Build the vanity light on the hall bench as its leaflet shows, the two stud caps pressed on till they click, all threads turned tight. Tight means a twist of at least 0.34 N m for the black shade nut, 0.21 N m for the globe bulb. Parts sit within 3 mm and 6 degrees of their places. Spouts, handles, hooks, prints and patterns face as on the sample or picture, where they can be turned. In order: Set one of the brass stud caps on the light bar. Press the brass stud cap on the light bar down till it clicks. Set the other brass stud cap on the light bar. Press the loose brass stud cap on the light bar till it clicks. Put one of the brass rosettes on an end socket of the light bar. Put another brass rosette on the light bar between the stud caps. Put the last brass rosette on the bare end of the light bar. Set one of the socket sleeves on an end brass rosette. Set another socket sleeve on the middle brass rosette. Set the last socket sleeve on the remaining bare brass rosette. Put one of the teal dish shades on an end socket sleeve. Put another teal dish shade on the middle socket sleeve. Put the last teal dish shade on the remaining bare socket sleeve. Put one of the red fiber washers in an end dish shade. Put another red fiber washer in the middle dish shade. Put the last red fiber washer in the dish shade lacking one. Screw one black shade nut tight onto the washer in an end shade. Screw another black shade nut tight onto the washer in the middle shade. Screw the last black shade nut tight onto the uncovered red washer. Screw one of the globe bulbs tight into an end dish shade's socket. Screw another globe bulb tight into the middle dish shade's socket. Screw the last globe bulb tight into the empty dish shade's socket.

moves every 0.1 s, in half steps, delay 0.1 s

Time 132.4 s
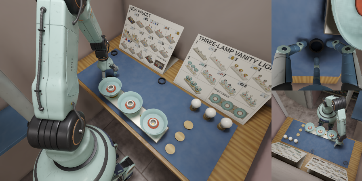C556 R449674400500600500405500469062t500461647i534519646m466519646e450538354

hold
hold
R500516500
R502530500
R502526500
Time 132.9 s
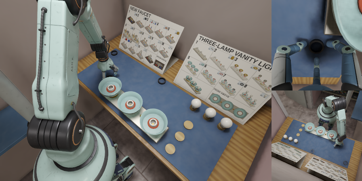C556 R450677400500600500405500469062t500461647i534519646m466519646e450540356

R500512500
hold
hold
hold
R500502500t500505500i496498500m504498501
